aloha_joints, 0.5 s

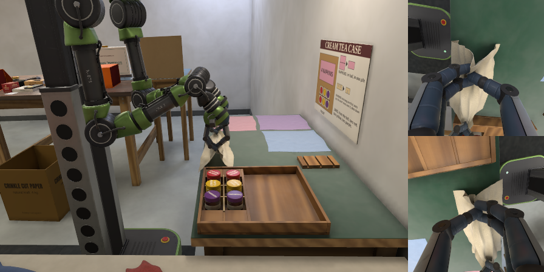R joints -15 -6 123 -13 -78 -163, 461 -147 82, 0 -1 -100, -100 8 0, 0, tips 0 2 139, 12 6 142, -12 6 142. L joints -33 1 115 -22 -82 -148, 463 23 82, 0 0 -100, 100 5 0, 0, tips 0 -5 137, 12 -14 143, -12 -8 140. Torso joints 670. Base. Camera 481 -1097 487, -7 93 -35, 100 5 -5
[-0.574, 0.019, 2.004, -0.387, -1.430, -2.585, 0.00, 0.000, -0.005, 0.137, 0.012, -0.014, 0.143, -0.012, -0.008, 0.140, -0.257, -0.113, 2.144, -0.221, -1.365, -2.842, 0.00, 0.000, 0.002, 0.139, 0.012, 0.006, 0.142, -0.012, 0.006, 0.142, 0.670, 0.000, 0.000, 0.000]

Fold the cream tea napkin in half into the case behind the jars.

[-0.556, 0.114, 2.063, -0.387, -1.575, -2.636, 0.00, 0.000, -0.011, 0.134, 0.012, -0.001, 0.137, -0.012, 0.005, 0.133, -0.251, -0.008, 2.206, -0.228, -1.531, -2.862, 0.00, 0.000, 0.012, 0.133, 0.012, -0.008, 0.134, -0.012, -0.008, 0.134, 0.670, 0.000, 0.000, 0.000]
